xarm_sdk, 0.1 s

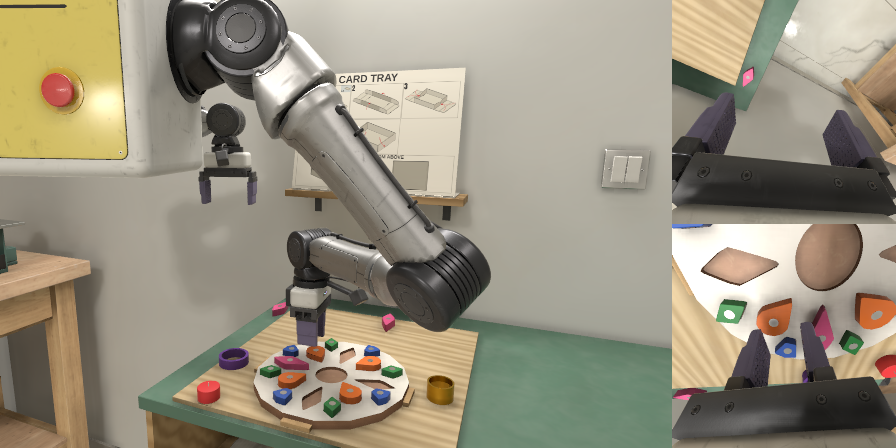R 262 -286 924, 0 0 -100, -98 22 0, 35. L 442 -75 1165, 0 0 -100, 0 100 0, 94. Base. Camera -552 -378 1290, 98 6 -18, 6 -100 1
right.set_servo_cartesian([262.1, -285.8, 923.7, -180.0, 0.1, -102.5])
right.set_gripper_position(318)
left.set_servo_cartesian([441.9, -75.5, 1165.3, 180.0, 0.0, -180.0])
left.set_gripper_position(850)
base.move(0.0, 0.0, 0.0)

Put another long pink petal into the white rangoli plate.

right.set_servo_cartesian([304.5, -319.5, 930.5, -179.9, 0.1, -116.8])
right.set_gripper_position(400)
left.set_servo_cartesian([442.3, -75.7, 1165.9, 180.0, 0.0, -180.0])
